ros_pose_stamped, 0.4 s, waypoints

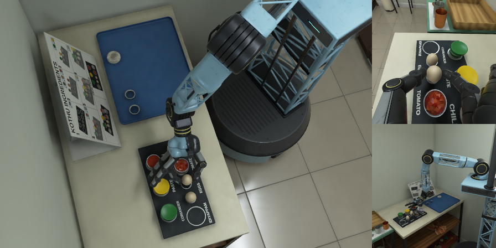R 713 239 87, 32 65 -69, 91 -42 4, 33, tips 0 -29 176, 30 126 156, 0 28 178, -30 126 155. Camera 1029 518 1702, -25 -26 -93, -81 59 6
pose: {position: {x: 0.7127, y: 0.2386, z: 0.0868}, orientation: {x: -0.769, y: -0.502, z: -0.341, w: 0.199}}
gripper: {position: 0.0335}
thumb: {thumb_x: 0.0000, thumb_y: -0.0288, thumb_z: 0.1759}
index: {index_x: 0.0303, index_y: 0.1260, index_z: 0.1555}
middle: {middle_x: 0.0000, middle_y: 0.0280, middle_z: 0.1784}
ring: {ring_x: -0.0303, ring_y: 0.1261, ring_z: 0.1554}

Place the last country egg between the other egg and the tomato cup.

pose: {position: {x: 0.7128, y: 0.2416, z: 0.0760}, orientation: {x: -0.766, y: -0.504, z: -0.343, w: 0.203}}
gripper: {position: 0.0186}
thumb: {thumb_x: 0.0000, thumb_y: -0.0243, thumb_z: 0.1749}
index: {index_x: 0.0303, index_y: 0.1261, index_z: 0.1553}
middle: {middle_x: 0.0000, middle_y: 0.0213, middle_z: 0.1765}
ring: {ring_x: -0.0303, ring_y: 0.1256, ring_z: 0.1560}
